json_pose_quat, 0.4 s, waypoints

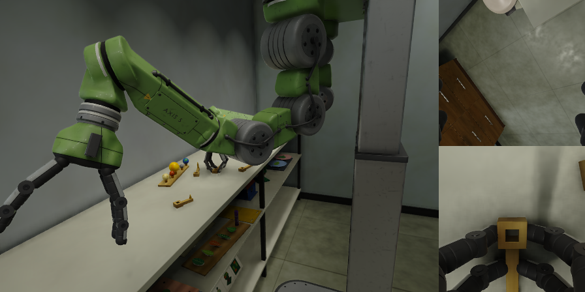R 518 -173 14, 0 0 -100, 99 13 0, 19, tips 18 -17 145, 18 18 146, -18 11 144, -18 -11 143. L 293 675 246, 4 49 -87, -54 -72 -43, 126, tips 18 74 147, 18 -74 147, -18 -74 147, -18 74 147. Base. Camera -64 863 437, 46 -85 -25, -89 -46 -7
{"right": {"position": [0.518, -0.173, 0.014], "rotation": [0.002, -0.659, -0.752, 0.000], "gripper": 0.019, "thumb": [0.018, -0.017, 0.145], "index": [0.018, 0.018, 0.146], "middle": [-0.018, 0.011, 0.144], "ring": [-0.018, -0.011, 0.143]}, "left": {"position": [0.293, 0.675, 0.246], "rotation": [0.251, -0.926, 0.277, 0.053], "gripper": 0.126, "thumb": [0.018, 0.074, 0.147], "index": [0.018, -0.074, 0.147], "middle": [-0.018, -0.074, 0.147], "ring": [-0.018, 0.074, 0.147]}, "base": [0.000, 0.000, 0.000]}

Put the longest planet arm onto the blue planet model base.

{"right": {"position": [0.519, -0.173, 0.027], "rotation": [0.002, -0.659, -0.752, 0.001], "gripper": 0.004, "thumb": [0.018, 0.014, 0.127], "index": [0.018, -0.027, 0.116], "middle": [-0.018, -0.024, 0.120], "ring": [-0.018, 0.023, 0.121]}}
